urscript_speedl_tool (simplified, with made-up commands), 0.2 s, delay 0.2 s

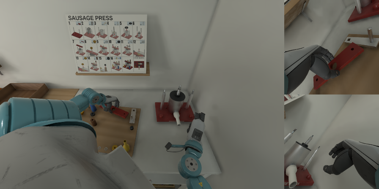R 253 470 325, 34 54 77, 37 -83 42, 40, tips 15 19 124, 21 74 125, 4 74 125. L -188 578 492, 0 100 0, -46 0 -89, 38, tips 16 -22 124, 24 -74 125, 6 -74 125. Base. Head 47 42. Camera 627, 0 67 74, 100 0 0

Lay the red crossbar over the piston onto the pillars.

right: speedl(in_tool([0.000, 0.000, 0.000, 0.00, 0.00, 0.00]), a=5)
right: rq_move(148)
right: set_thumb([0.000, 0.000, 0.000])
right: set_index([0.000, 0.000, 0.000])
right: set_middle([0.000, 0.000, 0.000])
left: speedl(in_tool([0.165, -0.092, -0.141, -0.01, 0.00, -0.22]), a=5)
left: rq_move(194)
left: set_thumb([0.000, 0.000, 0.000])
left: set_index([0.000, 0.000, 0.000])
left: set_middle([0.000, 0.000, 0.000])
set_base([0.000, 0.000, 0.00])
set_head([0.00, 0.00])
